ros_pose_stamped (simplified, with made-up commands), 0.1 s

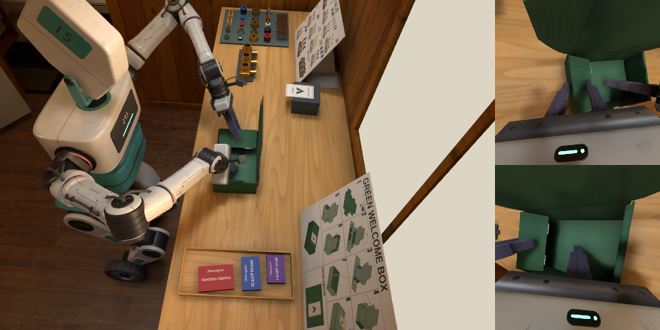R 496 -1 19, 23 50 -83, 5 -86 -51, 0. L 491 123 70, 37 -25 -89, 7 -95 29, 42. Base. Camera 595 -702 1029, -4 58 -81, 99 11 2
right_pose: {position: {x: 0.4963, y: -0.0008, z: 0.0188}, orientation: {x: -0.957, y: 0.004, z: -0.118, w: 0.263}}
right_gripper: {position: 0.0000}
left_pose: {position: {x: 0.4915, y: 0.1228, z: 0.0699}, orientation: {x: 0.971, y: 0.063, z: 0.182, w: 0.140}}
left_gripper: {position: 0.0419}
base: {forward: 0.0000, left: 0.0000, turn_left: 0.000}

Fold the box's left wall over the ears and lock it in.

right_pose: {position: {x: 0.4965, y: -0.0008, z: 0.0137}, orientation: {x: -0.958, y: 0.001, z: -0.117, w: 0.260}}
right_gripper: {position: 0.0003}
left_pose: {position: {x: 0.4923, y: 0.1213, z: 0.0583}, orientation: {x: 0.976, y: 0.048, z: 0.196, w: 0.075}}
left_gripper: {position: 0.0502}
